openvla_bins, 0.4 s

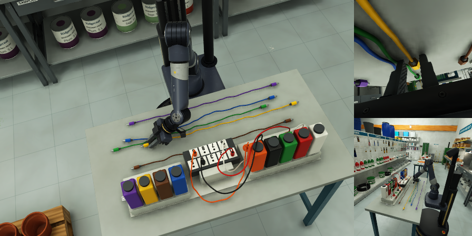R -121 114 1649, -61 56 56, 25 80 -54, 23. Base. Camera 1443, -10 -54 -83

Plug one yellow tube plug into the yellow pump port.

120 130 127 128 128 128 54 128 128 128
